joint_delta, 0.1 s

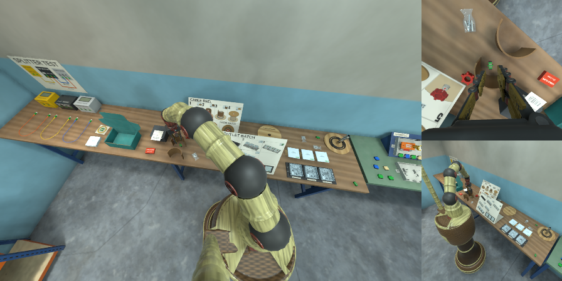R joints -40 44 34 55 0 46 9, 579 461 964, 0 0 -100, -51 86 0, 30. Torso joints 408. Base. Camera 46 200 1882, 50 1 -87, 3 -100 0

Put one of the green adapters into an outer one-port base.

R501538501480500478497500 B500500500
